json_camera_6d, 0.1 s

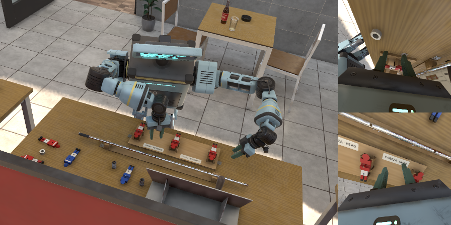R -64 118 1662, -11 75 65, -95 10 -28, 38. L 334 209 1702, -61 48 63, -29 60 -74, 38. Base. Camera 1274, 12 -75 -65
{"right": {"position": [-0.064, 0.118, 1.662], "rotation": [0.277, 0.648, -0.709, -0.955, 0.102, -0.280], "gripper": 0.038}, "left": {"position": [0.334, 0.209, 1.702], "rotation": [0.740, 0.633, 0.227, -0.288, 0.603, -0.744], "gripper": 0.038}, "base": [0.000, 0.000, 0.000]}

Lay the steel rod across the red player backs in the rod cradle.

{"right": {"position": [-0.120, 0.123, 1.653], "rotation": [0.563, 0.585, -0.584, -0.819, 0.301, -0.488], "gripper": 0.038}, "left": {"position": [0.310, 0.233, 1.662], "rotation": [0.838, 0.534, 0.112, -0.287, 0.606, -0.742], "gripper": 0.038}, "base": [0.000, 0.000, 0.000]}
